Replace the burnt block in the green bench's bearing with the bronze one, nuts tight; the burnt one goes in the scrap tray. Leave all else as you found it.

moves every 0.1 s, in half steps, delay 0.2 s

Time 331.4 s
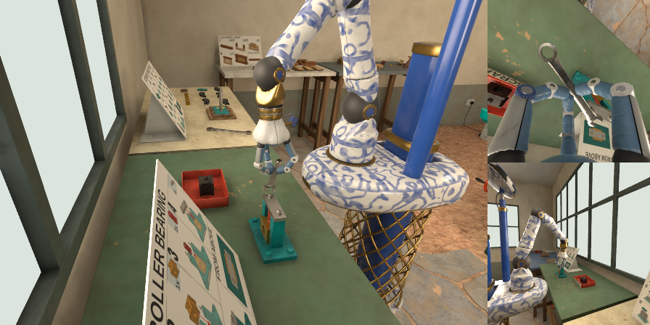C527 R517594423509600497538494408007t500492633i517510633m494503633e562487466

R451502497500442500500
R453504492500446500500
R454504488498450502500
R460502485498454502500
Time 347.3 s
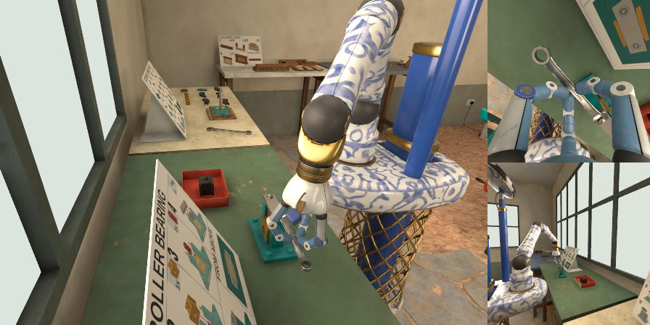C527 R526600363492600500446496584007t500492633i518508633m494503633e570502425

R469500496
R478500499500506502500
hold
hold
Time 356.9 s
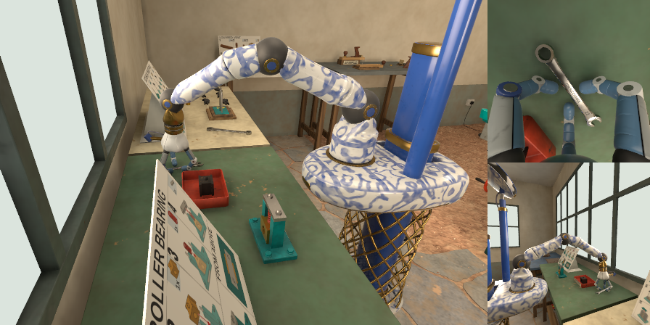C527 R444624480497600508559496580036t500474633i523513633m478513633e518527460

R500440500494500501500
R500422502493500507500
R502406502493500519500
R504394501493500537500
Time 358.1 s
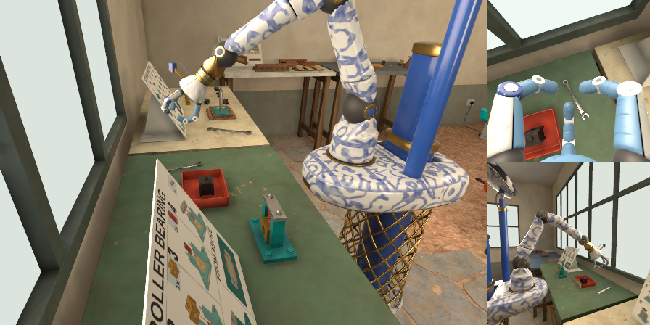C527 R444572480427568502541542581036t500474633i522513633m478513633e560488474

R500480498500500512500
hold
R498498498
hold
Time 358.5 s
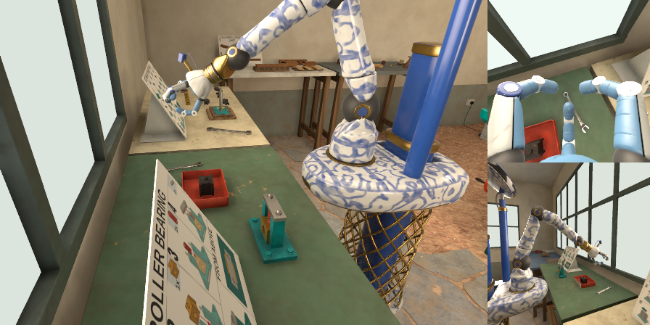C527 R444567480418557503535547581036t500474633i522513633m478513633e563486481

hold
hold
hold
hold
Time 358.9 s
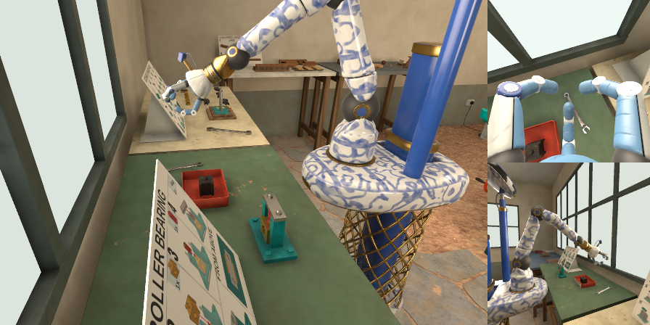C527 R444567480418557502535547581036t500474633i522513633m478513633e563486481

hold
hold
hold
hold
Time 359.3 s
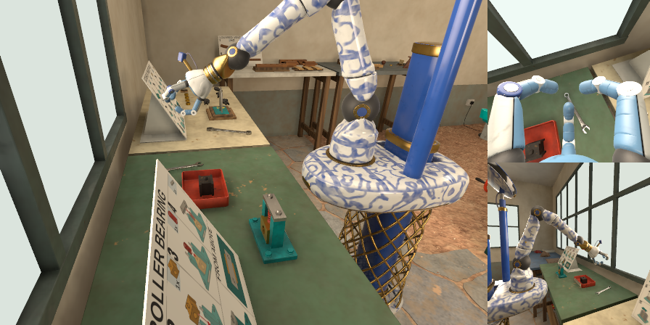C527 R444567480418557502535547581036t500474633i522513633m478513633e563486481

hold
hold
hold
hold
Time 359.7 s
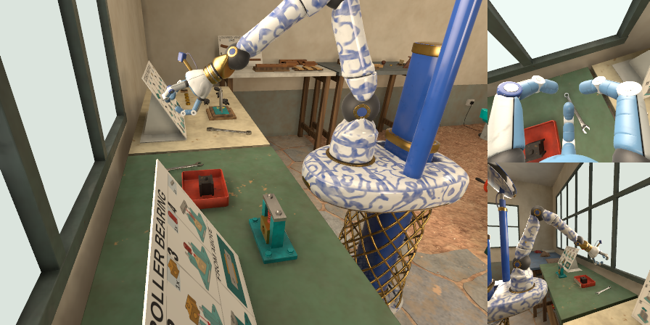C527 R444567480418557502535547581036t500474633i522513633m478513633e563486481

done
